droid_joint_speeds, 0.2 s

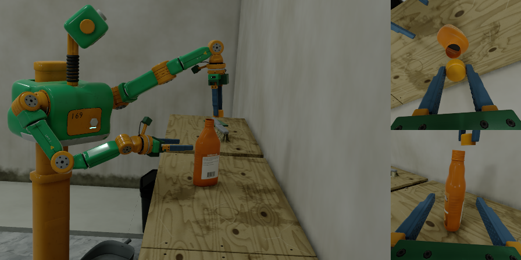R joints 33 -12 -55 86 -128 32 -28, 345 270 1002, 21 97 -10, 98 -22 0, 80. L joints 121 12 76 34 78 112 153, 392 392 1120, 9 6 -99, -43 90 2, 39. Torso joints 777. Camera 1542 -920 1446, -67 70 -22, 71 70 6

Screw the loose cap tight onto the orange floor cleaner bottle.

[0.44, -0.19, -0.39, -0.69, 0.32, -0.52, 0.00, 0.00, 0.01, 0.01, 0.00, -0.03, 0.00, 0.01, 0.02, 0.63, -0.002]
